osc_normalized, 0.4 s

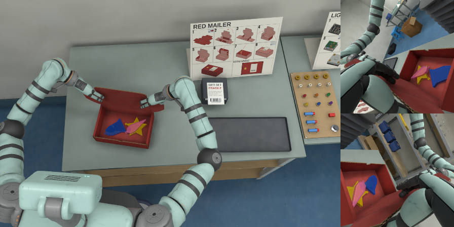R 559 -129 193, 13 24 -96, -38 91 18, 62, tips 13 6 105, 17 86 105, 4 75 105. L 562 122 194, 13 -24 -96, 38 91 -18, 58, tips 12 -5 105, 17 -77 106, 4 -75 105. Base. Camera 70 -272 1395, 36 5 -93, 15 -99 1

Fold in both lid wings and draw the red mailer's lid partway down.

[-0.052, 0.056, 0.045, 0.082, 0.122, -0.474, -0.09, -0.002, 0.018, 0.000, 0.000, 0.000, 0.000, -0.001, -0.035, 0.001, -0.051, -0.054, 0.043, -0.087, 0.118, 0.468, 0.07, 0.002, -0.019, 0.000, 0.000, 0.022, 0.000, -0.001, 0.033, 0.001, 0.000, 0.000, 0.000]
